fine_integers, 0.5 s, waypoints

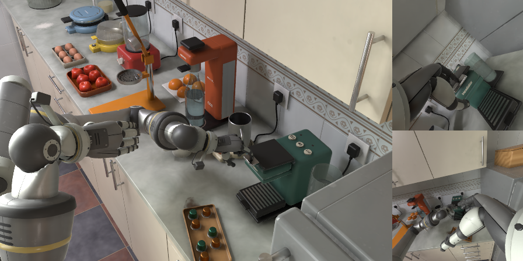R 399 -24 589, -32 72 -61, 92 40 -1, 81, tips 13 -10 103, 18 89 104, 3 90 105, -11 90 102, -24 88 86. L 626 337 231, 39 27 -88, -85 -26 -46, 30, tips 12 -10 105, 12 -69 106, 5 -37 62, -8 -34 55, -18 -32 50. Camera 716 -613 1101, -18 76 -62, 97 22 -1
39907,-2391,58851,-12643,-19249,-6133,8060,1252,-1034,10329,1775,8898,10428,330,8962,10528,-1056,8989,10218,-2367,8784,8577,62641,33734,23086,-21685,15544,-2269,3049,1227,-962,10452,1242,-6873,10589,543,-3670,6247,-831,-3395,5499,-1797,-3248,4987

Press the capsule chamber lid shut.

39884,-2405,58857,-12645,-19251,-6132,8060,1252,-1034,10329,1776,8898,10428,330,8961,10529,-1056,8989,10218,-2367,8783,8577,62563,33685,20772,-21679,15555,-2248,3063,1232,-961,10453,1243,-6875,10489,544,-3694,6173,-832,-3394,5510,-1774,-3251,4992
